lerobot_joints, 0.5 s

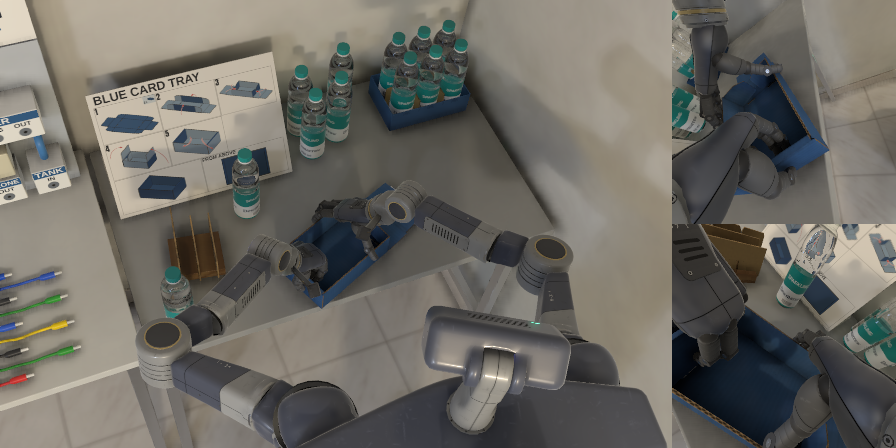R joints 13 73 -87 55 82 -47 2, 617 27 50, -12 9 -99, 76 65 -3, 96, tips 16 -36 107, 22 127 109, 4 126 111, -12 122 112, -29 118 92. L joints 43 79 -103 83 91 -44 -20, 530 127 35, -4 6 -100, -56 83 8, 17, tips 15 -33 123, 23 -65 124, 6 -65 123, -10 -41 61, -22 -40 55. Torso joints 536. Base. Camera -326 345 1635, 52 -16 -84, -20 -98 7
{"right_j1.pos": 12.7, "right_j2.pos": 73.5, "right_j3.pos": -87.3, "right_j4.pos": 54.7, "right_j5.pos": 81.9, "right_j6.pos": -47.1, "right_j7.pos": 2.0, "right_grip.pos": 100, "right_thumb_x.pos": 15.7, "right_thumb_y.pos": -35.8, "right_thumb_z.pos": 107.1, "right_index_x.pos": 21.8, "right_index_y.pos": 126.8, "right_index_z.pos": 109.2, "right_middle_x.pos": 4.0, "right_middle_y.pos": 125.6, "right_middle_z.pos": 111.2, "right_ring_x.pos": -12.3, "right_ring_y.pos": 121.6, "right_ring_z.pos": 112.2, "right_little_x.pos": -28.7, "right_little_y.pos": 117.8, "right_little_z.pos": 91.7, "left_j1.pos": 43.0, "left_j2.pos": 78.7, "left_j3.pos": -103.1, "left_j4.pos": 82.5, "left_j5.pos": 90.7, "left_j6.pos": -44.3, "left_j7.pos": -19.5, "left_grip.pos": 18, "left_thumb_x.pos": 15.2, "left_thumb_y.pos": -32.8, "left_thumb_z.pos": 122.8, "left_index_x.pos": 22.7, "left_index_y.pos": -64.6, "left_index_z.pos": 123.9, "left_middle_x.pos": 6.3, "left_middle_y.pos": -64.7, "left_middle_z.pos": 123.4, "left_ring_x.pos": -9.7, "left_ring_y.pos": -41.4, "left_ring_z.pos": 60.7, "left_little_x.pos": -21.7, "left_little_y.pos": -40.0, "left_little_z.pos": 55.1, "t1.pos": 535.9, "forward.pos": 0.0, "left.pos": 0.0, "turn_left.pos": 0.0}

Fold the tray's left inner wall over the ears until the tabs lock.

{"right_j1.pos": 13.1, "right_j2.pos": 72.6, "right_j3.pos": -87.4, "right_j4.pos": 54.6, "right_j5.pos": 81.7, "right_j6.pos": -45.9, "right_j7.pos": 1.2, "right_grip.pos": 100, "right_thumb_x.pos": 13.5, "right_thumb_y.pos": -30.0, "right_thumb_z.pos": 110.8, "right_index_x.pos": 22.5, "right_index_y.pos": 126.0, "right_index_z.pos": 109.9, "right_middle_x.pos": 4.0, "right_middle_y.pos": 125.5, "right_middle_z.pos": 111.3, "right_ring_x.pos": -12.3, "right_ring_y.pos": 119.8, "right_ring_z.pos": 113.2, "right_little_x.pos": -28.8, "right_little_y.pos": 118.1, "right_little_z.pos": 91.3, "left_j1.pos": 51.4, "left_j2.pos": 73.0, "left_j3.pos": -102.0, "left_j4.pos": 86.0, "left_j5.pos": 93.2, "left_j6.pos": -36.9, "left_j7.pos": -28.9, "left_grip.pos": 0, "left_thumb_x.pos": 16.6, "left_thumb_y.pos": -51.9, "left_thumb_z.pos": 116.8, "left_index_x.pos": 22.0, "left_index_y.pos": -53.1, "left_index_z.pos": 122.0, "left_middle_x.pos": 6.2, "left_middle_y.pos": -54.2, "left_middle_z.pos": 121.2, "left_ring_x.pos": -9.8, "left_ring_y.pos": -41.8, "left_ring_z.pos": 59.0, "left_little_x.pos": -20.7, "left_little_y.pos": -40.0, "left_little_z.pos": 54.1, "t1.pos": 535.6, "forward.pos": -0.1, "left.pos": 0.0, "turn_left.pos": 0.0}
